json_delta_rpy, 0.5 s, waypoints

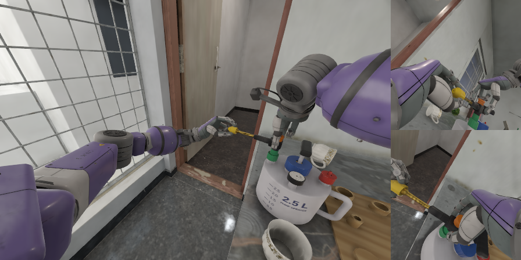R 627 92 219, 1 0 -100, 100 4 1, 35, tips 15 22 124, 24 73 125, 6 72 125, -10 40 66. L 627 243 209, 1 -100 1, -79 -2 -61, 17, tips 15 -31 124, 24 -64 125, 6 -63 124, -10 -41 60. Base. Head 40 28. Camera 191 59 449, 68 57 -47, 64 -76 0

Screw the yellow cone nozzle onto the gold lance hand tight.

{"right": {"position": {"x": 0.4, "y": -0.2, "z": -0.1}, "thumb": {"thumb_x": 0.3, "thumb_y": -1.0, "thumb_z": 0.0}, "index": {"index_x": 0.5, "index_y": -0.3, "index_z": 0.0}, "ring": {"ring_x": 0.0, "ring_y": 0.0, "ring_z": 0.1}}, "left": {"position": {"x": 0.5, "y": 0.3, "z": -0.4}, "rotation": {"roll": -0.4, "pitch": -28.5, "yaw": 0.7}, "grip": 0.03, "thumb": {"thumb_x": 1.9, "thumb_y": -11.9, "thumb_z": -3.0}, "index": {"index_x": -2.0, "index_y": 8.1, "index_z": -2.0}, "middle": {"middle_x": -0.2, "middle_y": 4.5, "middle_z": -1.8}, "ring": {"ring_x": 0.0, "ring_y": -1.6, "ring_z": -4.1}}, "base": {"forward": 0.0, "left": -0.2, "turn_left": 0.0}}
